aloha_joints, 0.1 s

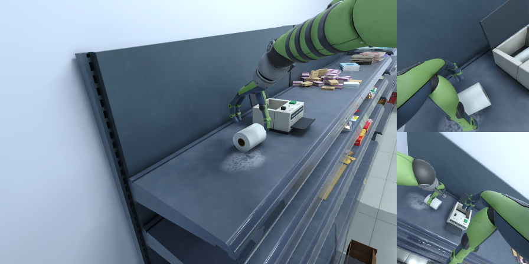R joints -25 -2 10 91 -36 71 33, 496 -162 313, 0 0 -100, 100 0 0, 118, tips 15 -28 141, 23 110 144, 6 110 144. L joints -30 34 1 82 -44 45 45, 690 -19 91, 0 -1 -100, -99 10 -1, 100, tips 15 16 143, 23 -98 144, 6 -98 144. Torso joints 510. Camera 336 584 384, 65 -64 -41, -73 -67 -10
[-0.524, 0.590, 0.010, 1.437, -0.767, 0.780, 0.782, 0.84, 0.015, 0.016, 0.143, 0.023, -0.098, 0.144, 0.006, -0.098, 0.144, -0.432, -0.033, 0.167, 1.580, -0.635, 1.241, 0.584, 1.00, 0.015, -0.028, 0.141, 0.023, 0.110, 0.144, 0.006, 0.110, 0.144, 0.510]

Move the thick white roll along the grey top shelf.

[-0.538, 0.608, -0.037, 1.516, -0.821, 0.699, 0.865, 0.85, 0.015, 0.017, 0.143, 0.023, -0.098, 0.144, 0.006, -0.099, 0.144, -0.432, -0.033, 0.167, 1.580, -0.636, 1.240, 0.585, 1.00, 0.015, -0.028, 0.141, 0.023, 0.110, 0.144, 0.006, 0.110, 0.144, 0.510]
